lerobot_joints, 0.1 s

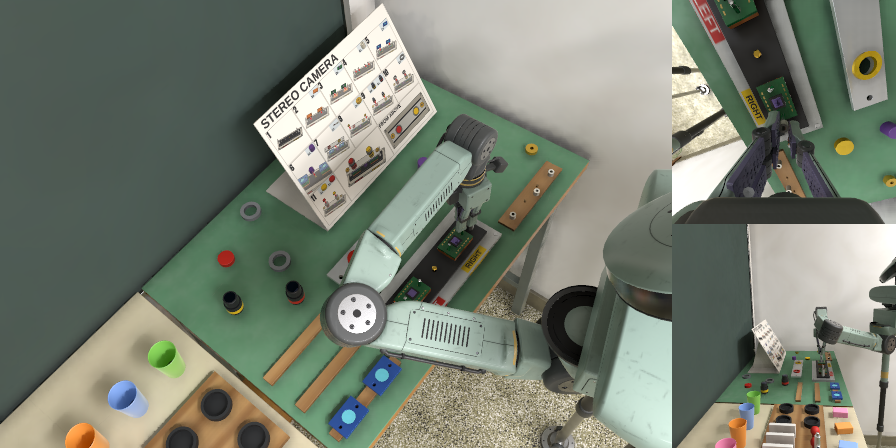R joints -23 104 71 127 67 96 21, 481 -243 913, 0 0 -100, 78 -62 0, 11. Torso joints 589. Base. Camera 323 447 2007, 30 -45 -84, -91 -40 -11
{"j1.pos": -23.4, "j2.pos": 104.3, "j3.pos": 70.8, "j4.pos": 127.0, "j5.pos": 66.8, "j6.pos": 96.0, "j7.pos": 21.1, "grip.pos": 9, "t1.pos": 589.0, "forward.pos": 0.0, "left.pos": 0.0, "turn_left.pos": 0.0}

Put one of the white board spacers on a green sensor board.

{"j1.pos": -23.5, "j2.pos": 104.0, "j3.pos": 71.2, "j4.pos": 127.3, "j5.pos": 67.3, "j6.pos": 95.7, "j7.pos": 21.0, "grip.pos": 5, "t1.pos": 589.0, "forward.pos": 0.0, "left.pos": 0.0, "turn_left.pos": 0.0}
